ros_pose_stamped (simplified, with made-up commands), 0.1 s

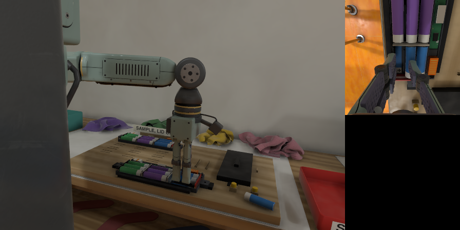R 604 -110 60, 1 0 -100, 100 -9 1, 23. Base. Camera 66 -214 316, 95 25 -20, 26 -96 5
pose: {position: {x: 0.6044, y: -0.1102, z: 0.0596}, orientation: {x: 0.738, y: 0.674, z: 0.004, w: 0.003}}
gripper: {position: 0.0232}
base: {forward: 0.0000, left: 0.0000, turn_left: 0.000}

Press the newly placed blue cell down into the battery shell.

pose: {position: {x: 0.6036, y: -0.1096, z: 0.0541}, orientation: {x: 0.738, y: 0.674, z: 0.002, w: -0.001}}
gripper: {position: 0.0234}
